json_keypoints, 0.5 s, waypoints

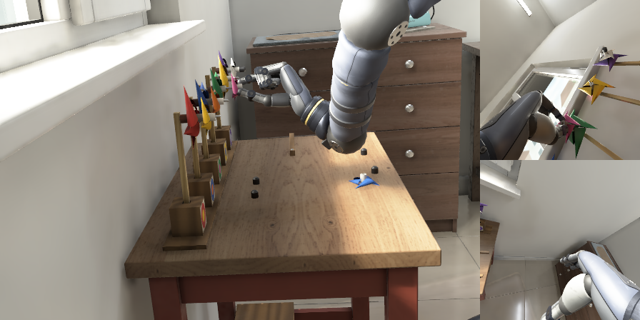R 545 -226 419, 0 0 -100, 100 0 0, 96, tips 15 -12 123, 21 106 124, 4 106 125, -13 107 122, -28 104 102. L 536 377 199, 82 56 5, -27 47 -84, 0, tips 15 -36 125, 16 -57 126, 7 -45 64, -10 -42 58, -22 -41 52. Base. Camera -214 1243 393, 64 -71 -29, -76 -65 -8
{"right": {"points": [545.0, -225.7, 539.0, 486.9, -225.7, 419.0, 602.9, -225.8, 419.0], "thumb": [14.9, -12.1, 123.1], "index": [21.1, 105.6, 124.2], "middle": [4.0, 106.3, 125.3], "ring": [-12.5, 106.7, 121.6], "little": [-28.2, 104.4, 102.2]}, "left": {"points": [436.9, 309.7, 193.1, 533.2, 382.0, 190.8, 538.6, 372.5, 207.7], "thumb": [14.8, -35.7, 124.8], "index": [16.3, -57.0, 126.5], "middle": [6.5, -44.6, 64.2], "ring": [-9.7, -41.7, 57.7], "little": [-21.7, -41.4, 52.0]}, "base": [0.0, 0.0, 0.000]}

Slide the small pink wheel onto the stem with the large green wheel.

{"right": {"points": [544.9, -225.8, 539.0, 486.8, -225.8, 419.0, 602.8, -225.9, 418.9], "thumb": [14.9, -12.0, 123.1]}, "left": {"points": [457.5, 324.5, 193.6, 553.7, 396.9, 190.7, 559.3, 387.4, 207.4], "thumb": [16.8, -45.7, 121.8], "index": [17.5, -46.9, 122.9], "ring": [-10.2, -42.2, 57.1], "little": [-21.4, -41.5, 51.9]}}
